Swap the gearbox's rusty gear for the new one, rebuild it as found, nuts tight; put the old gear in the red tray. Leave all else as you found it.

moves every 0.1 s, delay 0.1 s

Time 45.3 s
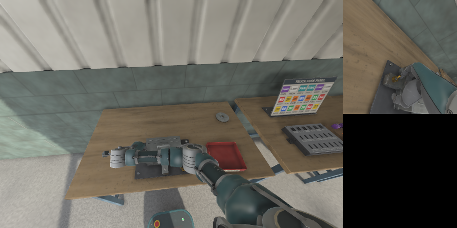C547 R449670325516599498515500599030t515518624i513582626m506543574r490541566l479539559e521615295 E492547

R482499495i501498500
R485499490i501496500
R490500487i501496499
R495500484
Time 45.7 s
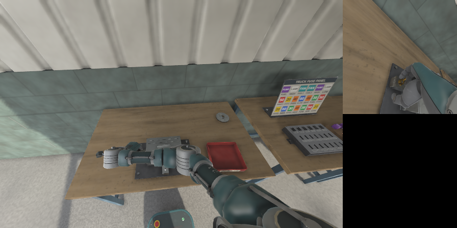C547 R443670321516599497515500599028t515517624i515577625m506543574r490541566l479539559e516615293 E492547

R500500483i500498500
R506500485
R512500488
R516500493e515502504
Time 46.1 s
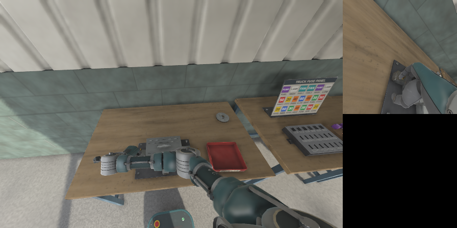C547 R445670316515599498515500599028t515517624i515578626m506543574r490541566l479539559e518617291 E492547

R517500500
R516499506i500499499
R513500509
R508500512i499501500
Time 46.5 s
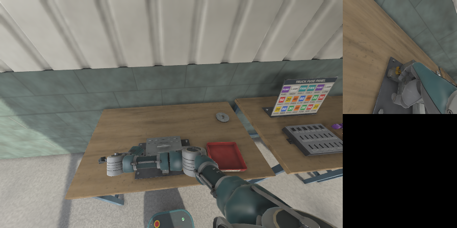C547 R451670318515599498514500599026t515517624i516573625m506543574r490541566l479539559e524617294 E492547

R504501513i499503500
R499501513i499505501
R494500511i500502500
R491499508
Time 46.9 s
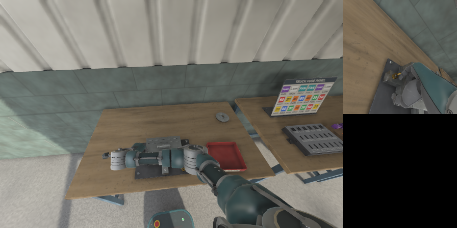C547 R451670323516599497515500599028t515517624i515577625m506543574r490541566l479539559e524616294 E492547

R490499505
R489499502
R489499499
R489500497
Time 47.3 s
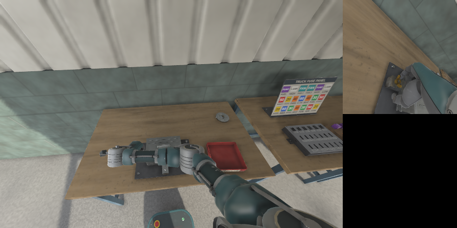C547 R447670325515599497515500599028t515517624i515577625m506543574r490541566l479539559e519615294 E492547

R491500496
hold
hold
hold
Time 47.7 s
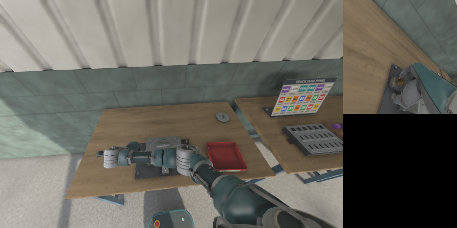C547 R444670324516599498515500599028t515517624i515577625m506543574r490541566l479539559e517615293 E492547

hold
R501501503t500501500i500499500
R503502508t500505500i500496500
R509503510e508497506
R514504508i500496500e513498506
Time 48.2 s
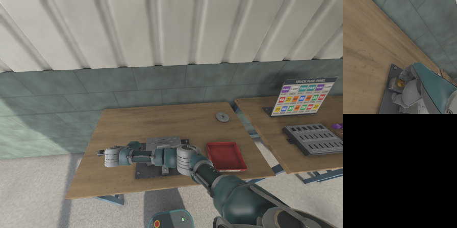C547 R445671326516599498515500599024t515520624i515575625m506543574r490541566l479539559e519614295 E492547

R511503503t500503500i500496500
R504501500t500503500i500496500
Ri500496500
Rt500503500i500496500
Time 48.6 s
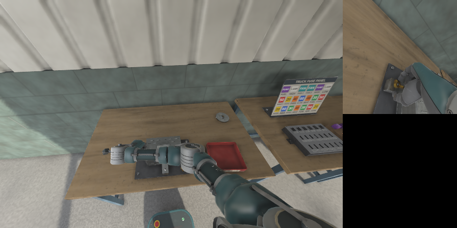C547 R449672328515599498515500599018t515524624i515570625m506543574r490541566l479539559e521614295 E492547

Rt500503500i500496500
Rt500503500i500496500
Rt500503500i500496500
Rt500503500i500496500
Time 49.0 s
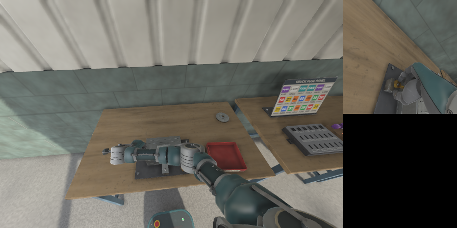C547 R449672328515599498515500599013t516527624i516566625m506543574r490541566l479539559e521614295 E492547

Rt499503500i499500500
Rt499503500
Rt500503500
Rt500503500
Rt500504500
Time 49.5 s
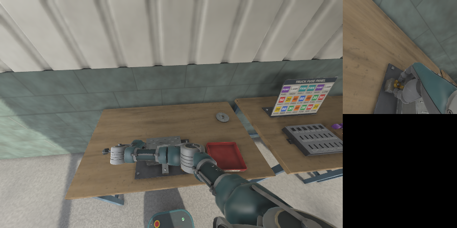C547 R449672328515599498515500599008t515531624i515565625m506543574r490541566l479539559e521614295 E492547

R500499499
R500497499t500504500
R500493499t500501499i500497499
R499486500t500505498i501493498m500500499r500500498l500500499e501491509
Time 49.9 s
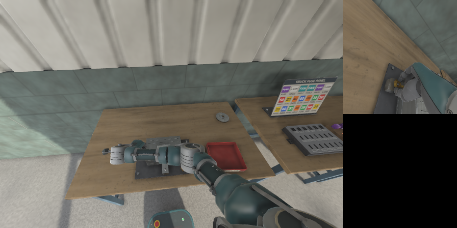C547 R449671328515599498515500599005t515534624i515565625m506543574r490541566l479539559e521614296 E492547

R499481499t501509497i502489497m500500497r500500497l500500497e500486514
R495481495t501507498i501492498l501500497e496488510
R489486488t501500500i500499500m500500497r500500497
R481499479t500499501m500500497r500500497l501501498
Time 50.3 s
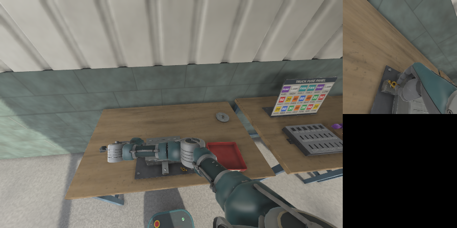C547 R447664327515599498515500599000t516540622i516557623m506543571r490540563l479540557e519610299 E492547

R475513473t500501500i500500501m500500497l500500498
R474525473i500499500m500500497r500500497l500500498
R478531477t500504499i500496499m500500497l500500498
R486533484t499499502i499501502m500500506r500500505l500499505
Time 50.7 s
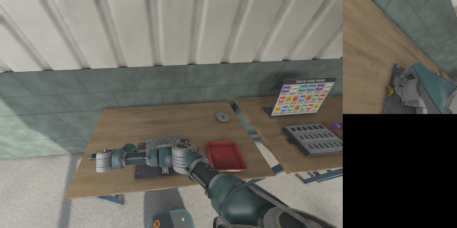C547 R438671317516599498515500599000t516540623i516557624m506544568r490540560l479540554e509613291 E492547

R492531490t499499502i499501502
R497520495t500500502i500500502
Rt500503500i501495500r500500502
Ri501494500
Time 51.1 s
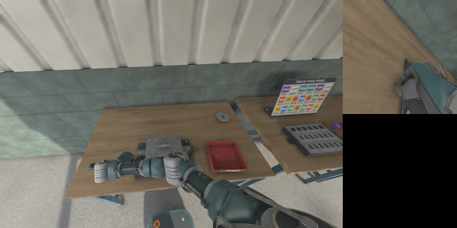C547 R434681313516599498515500599000t515540625i516557626m506544574r490540566l478539559e505616286 E492547

Rt500503499i500496499
R500500499t500508498i501492497m500500499r500500499l501500499
R500500499t501513496i502488495m500500497r500500497l501500497
Rt500506499i500497499
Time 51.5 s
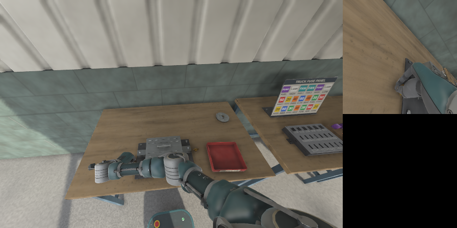C547 R434681313515599498515500599000t515541625i517551625m506544573r490540566l479539559e505616286 E492547

Rt500502499i500501500m500500497r500500497l500501498
Rm500499500r500501500l500501500
Rt500502499m500500502r500501502l500500502
Rm500500503
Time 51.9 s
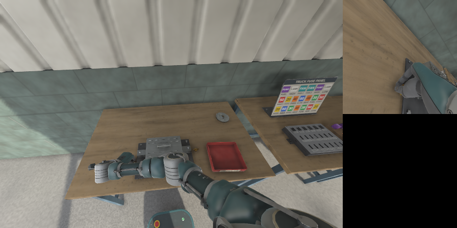C547 R434681313515599498515500599000t514539625i517551625m506543571r490540563l479540557e505616286 E492547

Rt500503499r500500502
Rl500500501
hold
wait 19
R500490499t500502499i500502500
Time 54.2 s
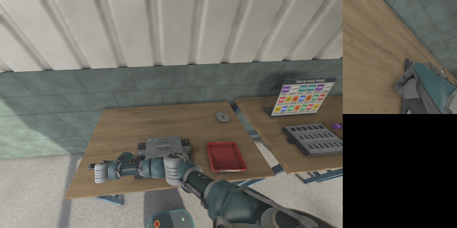C547 R434681313515599498515500599000t514539625i517551625m506543573r490541566l478539559e505616286 E492547

R500479499t500494500i499510502m500500501
R500469500t500483500i498522502
R501465500t500478499i498526501
R500469499i499519498
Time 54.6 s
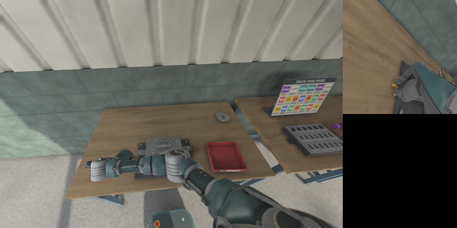C547 R434670313515599498515500599016t514525625i515568628m506543574r490541566l478539559e507614289 E492547

R500478499
R500489499
R500496499t501499500
hold
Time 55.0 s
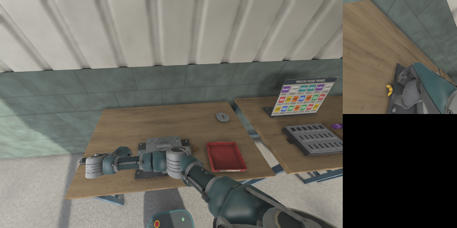C547 R434664313515599498515500599029t514516624i515577625m506543574r490541566l478539559e507612291 E492547

hold
Rt500501500
Rt500501501i500499500
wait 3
R501501499499495500500t500503500i500497500e504497505
R501502499499490499500t500506500i500495500
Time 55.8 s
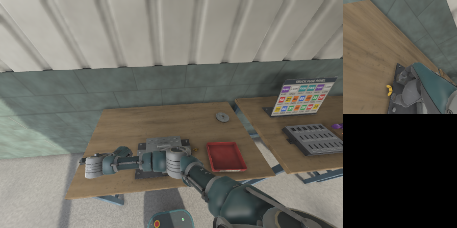C547 R434664313516599498514500599028t515517625i515576625m506543574r490541566l478539559e508612292 E492547

R502502500498486499500
R502502499498483499500t500505500i500495500
R502502499498481499500t501511498i501489498m500500499
R502503498497480499500t500502500i500498500m499500500
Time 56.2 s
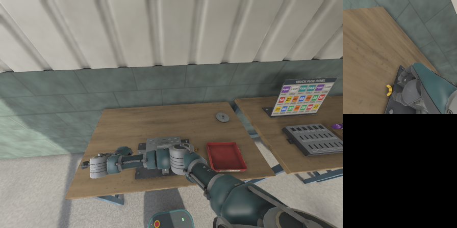C547 R435665313518598499492503600019t515523625i515571625m506543574r490541566l478539559e513611295 E492547

R502503499497481500500m500500501e516495512
R502503499497481500500m500500501
R502503499497481499500
R502503499497481499500e515500505
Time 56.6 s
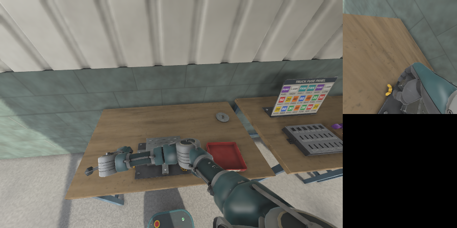C547 R436667313519598500463507593016t515525625i515569625m506543575r490541566l478539559e520609300 E492547

R501503499498481499500e515505501
R501503498498481499500
R502503498497482499500
R502503499497482500500
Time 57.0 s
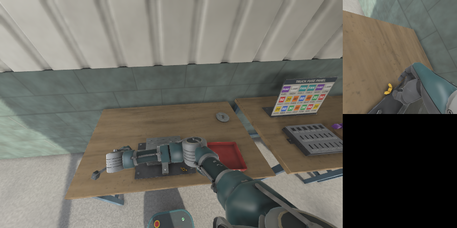C547 R436668313521598502439511578017t515525625i515569625m506543575r490541566l478539559e525609301 E492547

R502503499497481500500
R502502499498481499500
R501502499498481499500
R501503498497481499500
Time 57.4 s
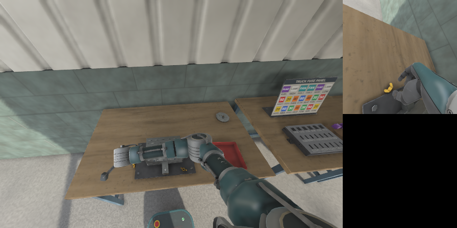C547 R437669313521598504420515558017t515525625i515569625m506543575r490541566l478539559e530607304 E492547

R502503499497481499500
R501503499497481499500e505488508
R501503499497481499500
R502503499498482499500
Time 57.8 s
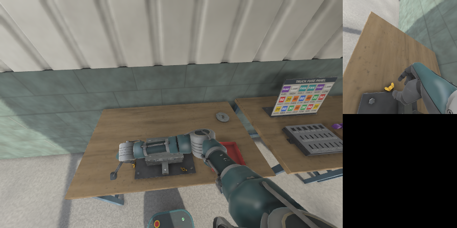C547 R437671313521598506407518532017t515525625i515569625m506543575r490541566l478539559e532602307 E492547

R502504499498481499500
R501503499497481499500
R501503499497481499500
R501503498497481499500
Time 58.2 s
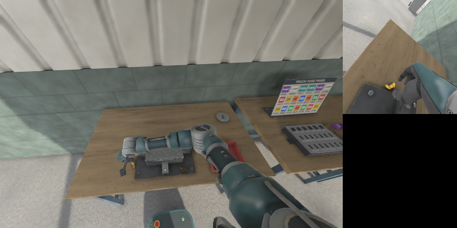C547 R438672313521597509402520504017t515525625i515569625m506543575r490541566l478539559e532599309 E492547

R502503498497481499500
R502502499497481499500
R502502499498481500500
R501503499498481500500
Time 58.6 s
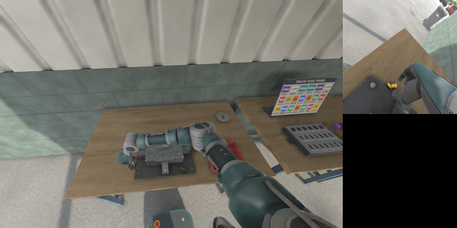C547 R439673312519598510405521476017t515525625i515569625m506543575r490541566l478539559e530597310 E492547

R501504499498481499500
R501503499497482498500
R502502498498485499500
R501502498499488500500
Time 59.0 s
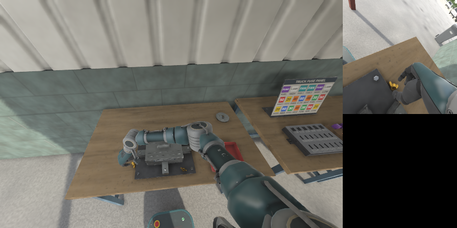C547 R440675313518598511416521451017t515525625i515569625m506543575r490541566l478539559e527598309 E492547

R501501499
R500500499500498499500
hold
R500500499500500500500
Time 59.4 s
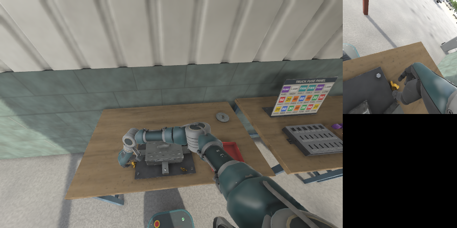C547 R440675312517598512420521444017t515525625i515569625m506543575r490541566l478539559e526598309 E492547

hold
hold
R500504502
R501508504
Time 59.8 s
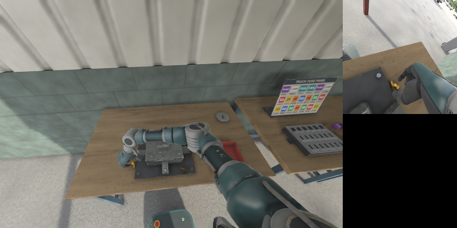C547 R440676313517598512420521444017t515525625i515569625m506543575r490541566l478539559e526598309 E492547

R501512503e495503498
R500513500
R499510498
R500507498
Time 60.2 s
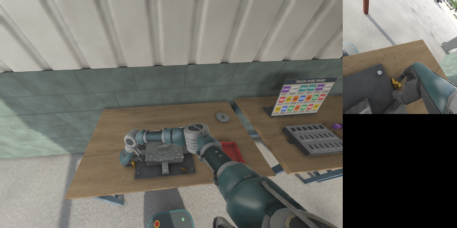C547 R440681314517598512420521444017t515525625i515569625m506543575r490541566l478539559e525600307 E492547

R500504499
hold
hold
Rt500505499i500498500
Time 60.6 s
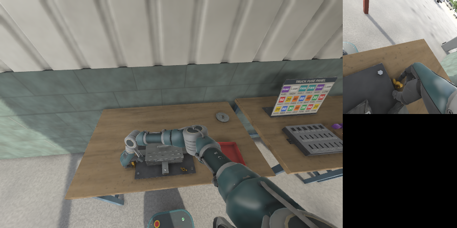C547 R440682314517598512420521444016t515525625i516569625m506543575r490541566l478539559e524600307 E492547

Rt500507499i500496500
Rt500506500
Rt500504500i500496500
Rt500503500i500496500
Rt500504500i500496500
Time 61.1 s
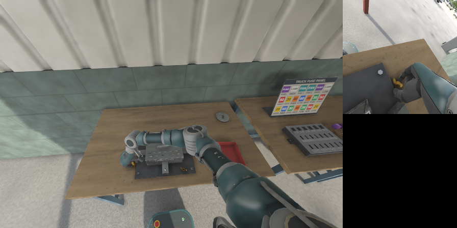C547 R441682314517598512420521444007t515532624i516565625m506543575r490541566l478539559e524600307 E492547

Ri500495500
Rt500504500i500495500
Rt499505500i500495500
Rt500505500i501495500
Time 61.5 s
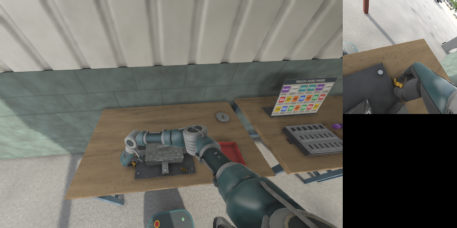C547 R441682314517598512420521444002t515534625i516559626m506543575r490541566l478539559e524600307 E492547

Ri500499500
Rt500506498i501494498m500500499
Rt501511496i502489496m500500497r500500498l501500498
Rt501515494i502486494r500500497
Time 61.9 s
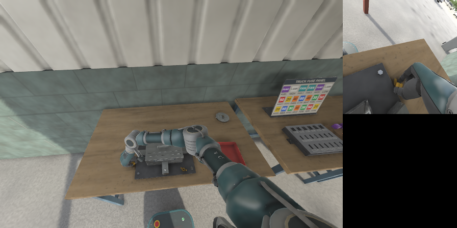C547 R441682314517598512420521444000t515536625i516557626m506543574r490541566l478539559e524600307 E492547

Rm500500497l501501497
Rt501514495i502488496m500500497r500500497
Rm500500497r500500497l500500498
Rm500500497l500500498
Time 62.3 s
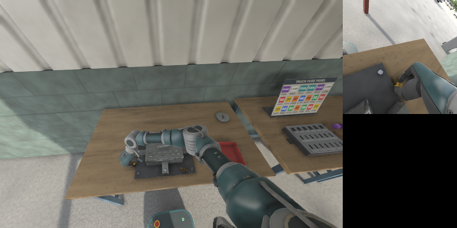C547 R441682314517598512420521444000t515538624i516555625m506544570r490541562l479540556e524600307 E492547

Rm500500497r500500497l500500498
hold
Rt502513496m500500497r500501497l500501498
hold
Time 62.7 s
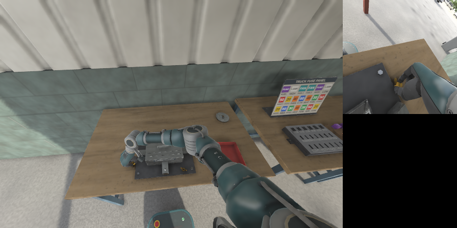C547 R440682314517598512420521444000t515537624i516555625m506544567r490540559l479540554e524600307 E492547

Rm500500497l500501498
Rr499501499
hold
Rm500501498r499501499l500501499
